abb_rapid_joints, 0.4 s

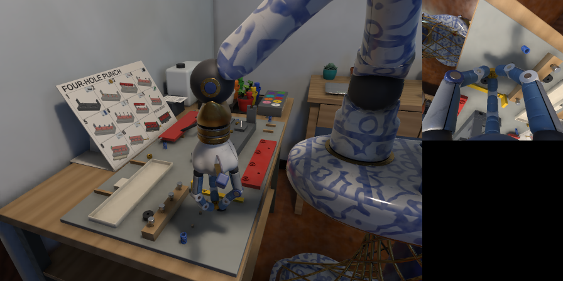R joints -83 34 -47 115 35 46 17, 352 289 93, 0 0 -100, 100 -4 0, 12, tips 0 -14 146, 13 6 146, -12 7 146. Torso joints 521. Base. Camera 203 693 453, 32 -83 -45, -94 -35 -3
MoveAbsJ [-82.7,33.9,-47.4,114.9,34.8,46.3,17.4], vmax, fine, tool0;
g_MoveTo 12.2;
Set_thumb [0.0,-14.0,145.7];
Set_index [12.8,6.4,145.9];
Set_middle [-12.2,6.8,146.0];
Set_torso [521.1];
Set_base [0.0,0.0,0.0];

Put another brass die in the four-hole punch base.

MoveAbsJ [-76.9,25.7,-53.9,118.2,27.2,50.1,13.0], vmax, fine, tool0;
g_MoveTo 0.0;
Set_thumb [0.0,-5.0,140.9];
Set_index [-0.5,-0.2,138.1];
Set_middle [0.8,-0.1,138.3];
Set_base [-0.1,0.0,0.0];
